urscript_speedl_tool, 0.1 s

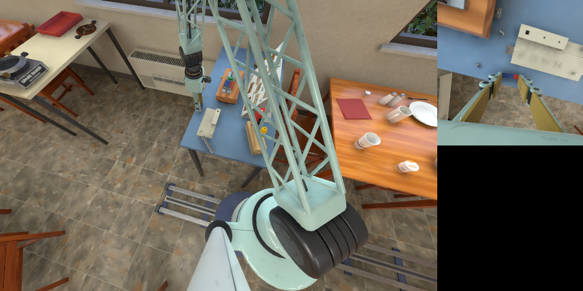R -127 761 661, 0 100 0, -14 0 -99, 49. Base. Camera 792, 0 90 43, 100 0 0

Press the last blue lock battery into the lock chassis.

speedl(in_tool([0.000, 0.000, 0.000, 0.00, 0.00, 0.00]), a=5)
rq_move(197)
set_base([0.000, 0.000, 0.00])
